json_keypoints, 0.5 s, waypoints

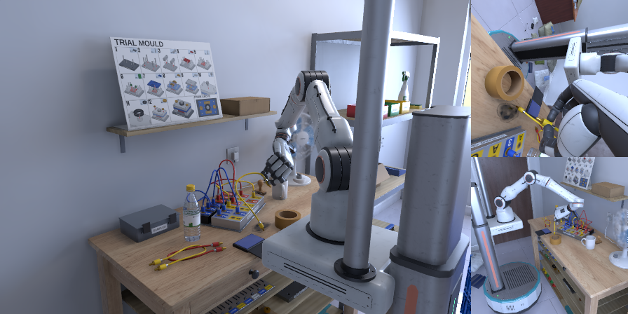R 502 -253 179, 32 62 -71, -92 38 -8, 0, tips 25 51 155, 26 79 157, 9 64 89, -14 61 79, -32 60 72. Base. Camera -328 839 641, 65 -71 -25, -74 -68 0
{"arm": {"points": [463.6, -327.9, 264.3, 511.3, -257.0, 179.5, 492.9, -249.4, 177.8], "thumb": [24.5, 50.9, 155.3], "index": [25.9, 79.1, 156.9], "middle": [9.3, 64.0, 88.7], "ring": [-14.2, 61.3, 79.1], "little": [-31.6, 59.6, 71.6]}, "base": [0.0, 0.0, 0.000]}

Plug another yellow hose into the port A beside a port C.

{"arm": {"points": [555.9, -280.2, 207.0, 604.3, -210.0, 121.9, 585.9, -202.4, 120.1], "thumb": [29.3, 82.8, 135.4], "index": [32.6, 50.7, 136.5], "middle": [9.3, 64.1, 88.6], "ring": [-14.4, 61.3, 78.9], "little": [-30.9, 59.8, 71.5]}, "base": [0.0, 0.1, 0.000]}
